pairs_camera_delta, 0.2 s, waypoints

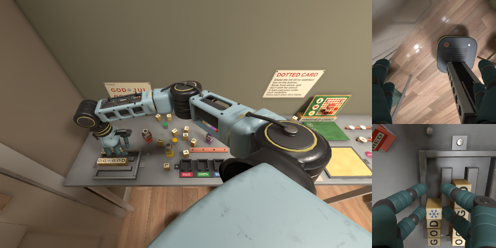R -273 109 607, 11 63 77, 1 77 -64, 17, tips 19 -17 131, 19 16 131, -19 17 131, -19 -18 132. L -345 268 164, 0 64 77, 70 -55 46, 112, tips 19 66 131, 19 -66 131, -19 -66 131, -19 66 131. Base. Head -46 50. Camera 595, 0 -64 -77

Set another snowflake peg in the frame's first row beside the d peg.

R: position x=-4 y=+6 z=+7 rotation rx=+0.1 ry=+0.0 rz=+0.1 grip=-1 thumb thumb_x=+0 thumb_y=+0 thumb_z=+0 index index_x=+0 index_y=+0 index_z=+0 middle middle_x=+0 middle_y=-12 middle_z=-5 ring ring_x=+0 ring_y=+13 ring_z=-5 | L: position x=+0 y=+0 z=+0
